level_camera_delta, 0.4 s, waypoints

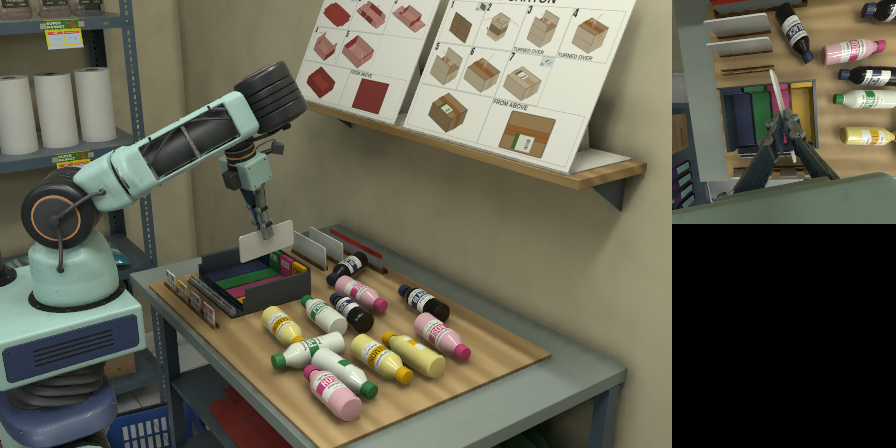R -161 563 1514, 20 96 19, 70 -1 -72, 3. Base. Camera 726, 0 34 94, 100 1 0

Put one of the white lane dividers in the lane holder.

R494520483500520501497 B500500500
